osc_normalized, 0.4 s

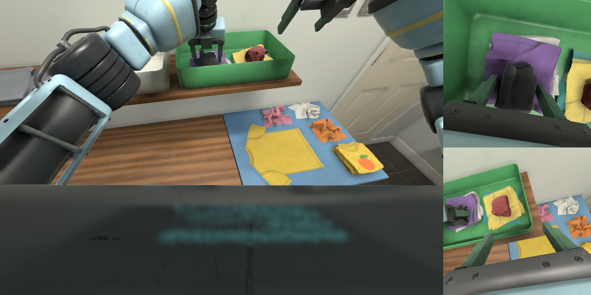R 556 -203 1308, 60 11 -79, 18 -98 0, 94. L 649 52 1187, 35 3 -94, 10 -100 0, 76. Base. Head 0 54. Camera 80 0 1434, 58 0 -81, 0 -100 0

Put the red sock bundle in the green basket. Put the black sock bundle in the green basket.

[0.000, 0.000, 0.000, 0.000, 0.000, 0.000, -0.71, 0.001, 0.002, 0.015, 0.000, 0.000, 0.000, -0.71, 0.000, 0.000, 0.000, 0.000, 0.000]
